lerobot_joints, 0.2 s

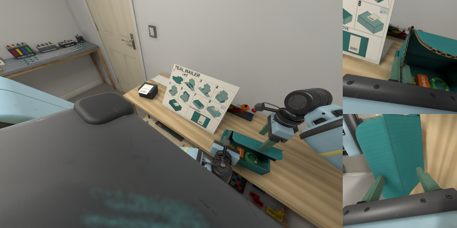R joints 87 15 -69 73 72 -103 -47, 537 -88 181, -6 -1 -100, 98 19 -6, 75. L joints 42 8 -68 94 -44 -82 80, 510 25 93, 94 18 -28, 18 -98 -1, 2. Torso joints 489. Base. Head 40 49. Camera 110 51 610, 50 43 -75, 65 -76 0
{"right_j1.pos": 87.2, "right_j2.pos": 15.2, "right_j3.pos": -69.1, "right_j4.pos": 73.3, "right_j5.pos": 71.7, "right_j6.pos": -102.6, "right_j7.pos": -47.4, "right_grip.pos": 69, "left_j1.pos": 41.9, "left_j2.pos": 8.2, "left_j3.pos": -68.4, "left_j4.pos": 94.4, "left_j5.pos": -43.6, "left_j6.pos": -82.4, "left_j7.pos": 80.1, "left_grip.pos": 2, "t1.pos": 489.3, "forward.pos": 0.0, "left.pos": 0.0, "turn_left.pos": 0.0, "pan.pos": 40.4, "tilt.pos": 48.5}

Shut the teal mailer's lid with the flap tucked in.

{"right_j1.pos": 85.2, "right_j2.pos": 15.9, "right_j3.pos": -69.8, "right_j4.pos": 73.6, "right_j5.pos": 70.3, "right_j6.pos": -100.3, "right_j7.pos": -47.8, "right_grip.pos": 61, "left_j1.pos": 42.0, "left_j2.pos": 8.0, "left_j3.pos": -68.0, "left_j4.pos": 94.6, "left_j5.pos": -42.9, "left_j6.pos": -82.7, "left_j7.pos": 79.5, "left_grip.pos": 0, "t1.pos": 489.2, "forward.pos": 0.0, "left.pos": 0.1, "turn_left.pos": 0.0, "pan.pos": 40.4, "tilt.pos": 48.5}
